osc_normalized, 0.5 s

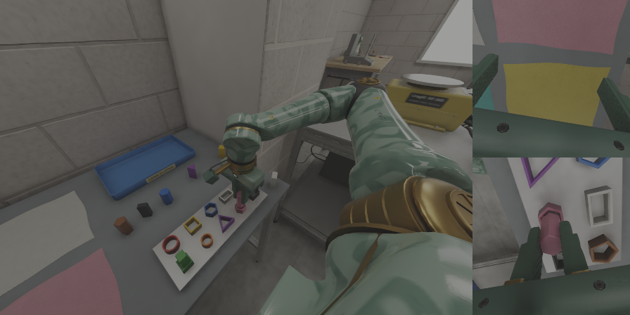R 376 -268 78, -1 1 -100, 100 6 0, 20. L 451 296 180, -1 0 -100, -99 12 1, 110. Base. Camera 183 -60 459, 55 -54 -63, -70 -71 0

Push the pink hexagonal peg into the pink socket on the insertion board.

[-0.001, 0.000, -0.082, 0.000, 0.000, 0.000, 1.00, 0.000, 0.000, 0.000, 0.000, 0.000, 0.000, -1.00, 0.000, 0.000, 0.000]
